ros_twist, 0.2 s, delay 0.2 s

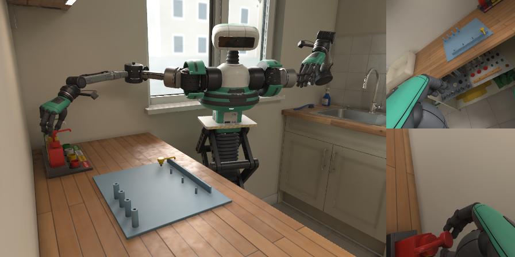R 241 -806 169, 3 -30 -95, 91 -38 15, 24, tips 13 28 124, 25 68 126, 6 65 124, -10 43 56, -22 42 50. L 298 236 337, 0 0 -100, -46 89 0, 96, tips 15 12 123, 21 -106 124, 4 -106 125, -13 -107 122, -28 -104 102. Base. Camera 1295 -510 438, -94 23 -26, 24 97 0

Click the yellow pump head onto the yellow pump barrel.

right_twist: {linear: {x: 0.012, y: 0.025, z: 0.121}, angular: {x: 0.04, y: 0.03, z: -0.01}}
right_gripper: {position: 0.040}
right_thumb: {thumb_x: 0.005, thumb_y: -0.031, thumb_z: 0.000}
right_index: {index_x: -0.005, index_y: 0.019, index_z: 0.000}
right_middle: {middle_x: 0.000, middle_y: 0.032, middle_z: 0.005}
right_ring: {ring_x: 0.001, ring_y: -0.002, ring_z: 0.019}
right_little: {little_x: 0.002, little_y: -0.010, little_z: 0.023}
left_twist: {linear: {x: 0.000, y: 0.000, z: 0.000}, angular: {x: 0.00, y: 0.00, z: 0.00}}
left_gripper: {position: 0.096}
left_thumb: {thumb_x: 0.000, thumb_y: 0.000, thumb_z: 0.000}
left_index: {index_x: 0.000, index_y: 0.000, index_z: 0.000}
left_middle: {middle_x: 0.000, middle_y: 0.000, middle_z: 0.000}
left_ring: {ring_x: 0.000, ring_y: 0.000, ring_z: 0.000}
left_little: {little_x: 0.000, little_y: 0.000, little_z: 0.000}
cmd_vel: {linear: {x: 0.000, y: 0.000}, angular: {z: 0.00}}
